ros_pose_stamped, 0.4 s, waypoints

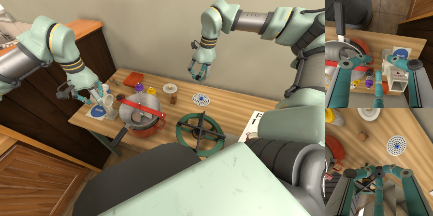R 459 -391 246, 0 0 -100, -52 -86 1, 21, tips 0 -17 146, 16 9 146, -17 10 146. L 506 90 241, -1 1 -100, 10 100 1, 43, tips 0 30 146, 25 -15 146, -26 -15 147. Base. Head -24 52. Camera 96 -32 604, 56 -25 -79, -41 -91 0
right_pose: {position: {x: 0.4592, y: -0.3911, z: 0.2462}, orientation: {x: 0.963, y: -0.268, z: -0.001, w: 0.003}}
right_gripper: {position: 0.0210}
right_thumb: {thumb_x: 0.0000, thumb_y: -0.0175, thumb_z: 0.1459}
right_index: {index_x: 0.0159, index_y: 0.0089, index_z: 0.1459}
right_middle: {middle_x: -0.0171, middle_y: 0.0101, middle_z: 0.1458}
left_pose: {position: {x: 0.5056, y: 0.0897, z: 0.2412}, orientation: {x: -0.049, y: -0.999, z: -0.003, w: 0.004}}
left_gripper: {position: 0.0433}
left_thumb: {thumb_x: 0.0000, thumb_y: 0.0298, thumb_z: 0.1461}
left_index: {index_x: 0.0255, index_y: -0.0148, index_z: 0.1464}
left_middle: {middle_x: -0.0257, middle_y: -0.0149, middle_z: 0.1467}
base: {forward: 0.0000, left: 0.0000, turn_left: 0.000}
head: {pan: -0.419, tilt: 0.906}

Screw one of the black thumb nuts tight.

right_pose: {position: {x: 0.4288, y: -0.3117, z: 0.2360}, orientation: {x: 0.987, y: 0.161, z: 0.001, w: -0.001}}
right_gripper: {position: 0.0062}
right_thumb: {thumb_x: 0.0000, thumb_y: -0.0078, thumb_z: 0.1412}
right_index: {index_x: 0.0023, index_y: 0.0030, index_z: 0.1390}
right_middle: {middle_x: -0.0030, middle_y: 0.0023, middle_z: 0.1388}
left_pose: {position: {x: 0.5380, y: 0.0348, z: 0.2268}, orientation: {x: 0.129, y: -0.992, z: -0.001, w: -0.001}}
left_gripper: {position: 0.0432}
left_thumb: {thumb_x: 0.0000, thumb_y: 0.0299, thumb_z: 0.1461}
left_index: {index_x: 0.0256, index_y: -0.0148, index_z: 0.1463}
left_middle: {middle_x: -0.0257, middle_y: -0.0151, middle_z: 0.1467}
base: {forward: 0.0001, left: 0.0000, turn_left: 0.000}
